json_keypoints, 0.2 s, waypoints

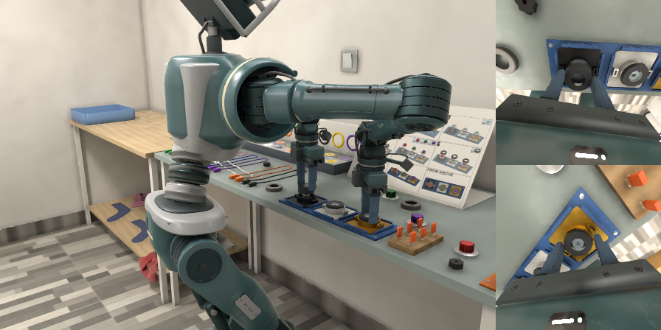R 339 -235 37, 0 0 -100, -41 -91 0, 56. L 297 -8 61, 0 0 -100, 1 -100 0, 48. Base. Camera -372 -1037 456, 41 87 -26, 90 -43 -3
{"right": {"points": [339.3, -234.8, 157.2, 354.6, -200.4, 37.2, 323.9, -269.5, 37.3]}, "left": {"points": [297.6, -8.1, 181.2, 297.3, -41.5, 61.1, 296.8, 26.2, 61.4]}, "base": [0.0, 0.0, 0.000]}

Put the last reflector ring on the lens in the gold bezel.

{"right": {"points": [339.8, -234.9, 166.9, 356.7, -197.4, 46.8, 323.1, -272.9, 47.0]}, "left": {"points": [297.6, -8.1, 181.3, 297.2, -38.5, 61.1, 296.8, 23.4, 61.4]}, "base": [-0.1, 0.1, 0.000]}
